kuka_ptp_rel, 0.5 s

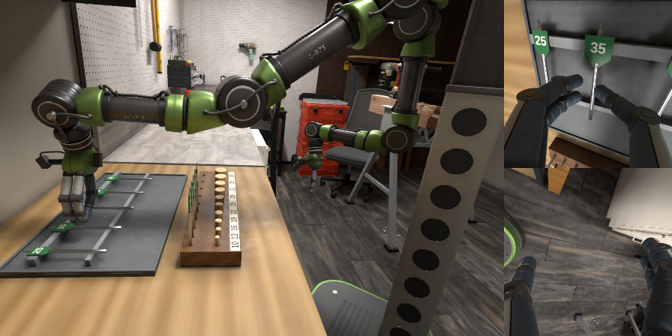R joints 5 -10 101 12 -106 19, 416 -229 691, 37 -5 -93, 84 -41 36, 126, tips 0 -75 146, 12 74 147, -12 74 147. L joints 46 47 47 21 -98 86, 516 683 852, -24 22 -95, 60 -73 -32, 14, tips 0 16 145, 12 -15 147, -12 -15 147. Torso joints 594. Base. Camera -89 927 1177, 53 -78 -34, -81 -58 6

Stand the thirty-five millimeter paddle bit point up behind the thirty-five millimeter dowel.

L: PTP_REL {A1 -0.06, A2 -0.16, A3 -0.04, A4 0.00, A5 0.21, A6 -0.01}
L: GRIP(13.7)
